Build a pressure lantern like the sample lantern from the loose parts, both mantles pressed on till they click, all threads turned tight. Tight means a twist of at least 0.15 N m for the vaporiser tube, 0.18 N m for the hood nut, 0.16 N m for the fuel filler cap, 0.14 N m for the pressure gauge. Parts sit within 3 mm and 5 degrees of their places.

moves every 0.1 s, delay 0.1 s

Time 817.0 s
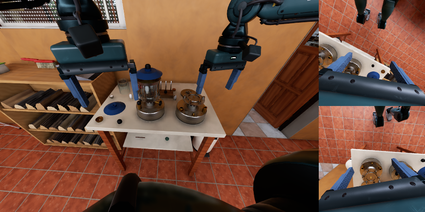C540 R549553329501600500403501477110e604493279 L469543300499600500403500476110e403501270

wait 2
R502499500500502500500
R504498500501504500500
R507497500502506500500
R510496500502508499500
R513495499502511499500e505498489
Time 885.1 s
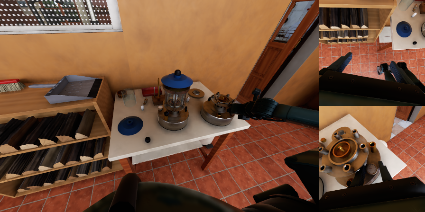C540 R602604357515571569598500479038e631542257 L391554275501591542600500497110e369549196

R500500500500497501500
R499501500500484501500
R498501500500472500500
R499499500500471500500
R499498501501476500500
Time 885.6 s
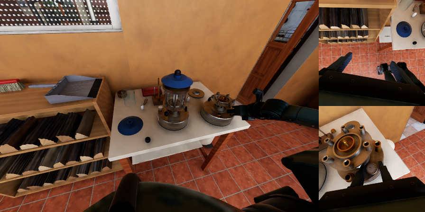C540 R601604357492571570599501510038e632540252 L391554275501590543600500497110e369549196

R498498501501480500500e499490499
R499499500500481499500
R499500499500480499500
R498500500500480500500
R498500500500479500500
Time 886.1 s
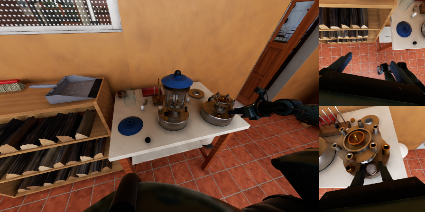C540 R601604357468571563589500545038e632538253 L391555275501591543600500497110e369549196

R497500499500476500500
R497500498500469500500
R497500498501464500500
R497499499501462501500
R497500498500462500500
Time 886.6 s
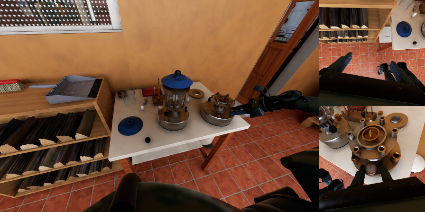C540 R600604356439571536551501586038e629543265 L391555275501590543600500497110e369549196

R497500497500462500500
R498500497500469500500
R500500498500484500500
hold
R501500499500500500500
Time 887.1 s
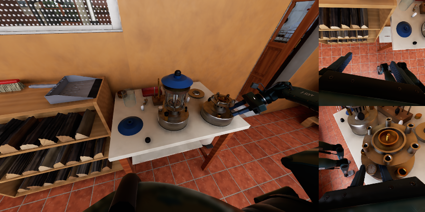C540 R600604355429570507511501599038e623547280 L391555275501590543600500497110e369549196

hold
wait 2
R500501500
hold
Re500494502 Le499500500
hold
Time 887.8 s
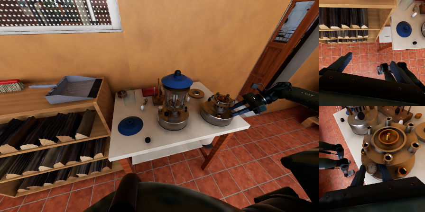C540 R600604355429570507511501599038e623546280 L391554275501590543600500497110e369549196

Re499492502 Le499500500
hold
R499499501e498492503 Le500499500
Re498491504 Le500498500
hold
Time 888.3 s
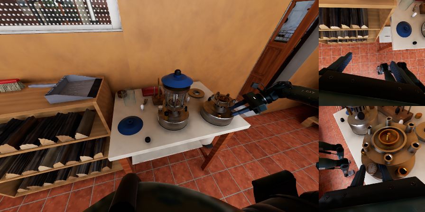C540 R599603355429570508511501599038e623541281 L391554275501590543600500497110e369548196

Re497493504
R500501500e497489505 Le499500500
Re496487506
hold
hold
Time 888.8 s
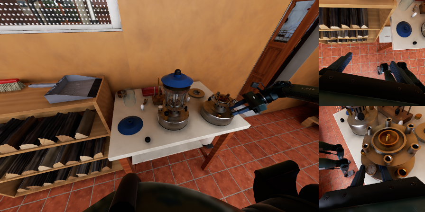C540 R600603355429570508511501599038e622538283 L391554275501591543600500497110e369548195

hold
hold
R500500500500500500479
hold
hold
hold
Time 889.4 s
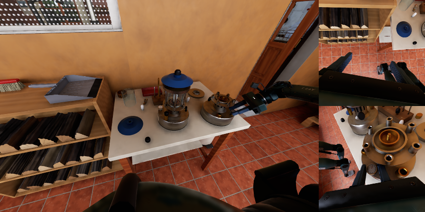C540 R600604355429570507511501599029e622538283 L391554275501590543600500497110e369548196

hold
R501500502500510499500
R502501503500525499500
R502501504500535500500
R503501504500538500500e517526446 Le499500500
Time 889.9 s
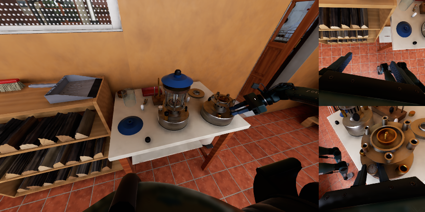C540 R600604355433571523534501594028e628542269 L391554275501590543600500497110e369548196

R504501503500538500500e512520453
R505501502500538500500e507510461
R505500502500535500500e504503472
R504500501500530500500e503493483
R504500501500527500500e501493490
